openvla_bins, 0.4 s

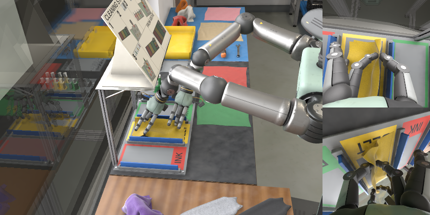R 71 68 1695, -29 94 17, -18 12 -98, 0, tips 0 -13 145, 23 89 139, 0 4 147, -23 90 139. L -80 51 1727, -50 61 61, 14 -64 76, 0, tips 0 16 146, 23 -87 141, 0 -2 147, -23 -78 145. Base. Camera 1097, -7 -81 -58

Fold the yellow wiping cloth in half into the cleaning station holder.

124 115 100 120 127 134 0 128 128 128 128 128 128 128 128 128 128 128 128 124 120 99 150 122 134 1 128 128 128 128 128 128 128 128 128 128 128 128 128 128 128
